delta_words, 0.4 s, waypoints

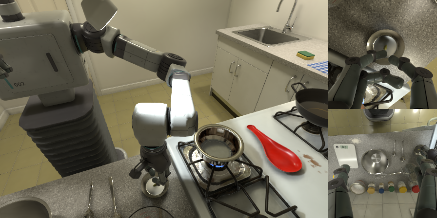R -357 118 250, 0 100 0, 94 0 33, 126, tips 0 -75 146, 12 74 147, -12 74 147. L -40 488 273, 0 100 0, -75 0 66, 0, tips 0 20 141, 12 1 141, -12 22 98. Camera 535, -3 63 78, 100 4 0

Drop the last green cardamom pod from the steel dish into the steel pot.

R away 1 L right 3 down 41 near 3 tipaway 0t500500501i500500500m500500500
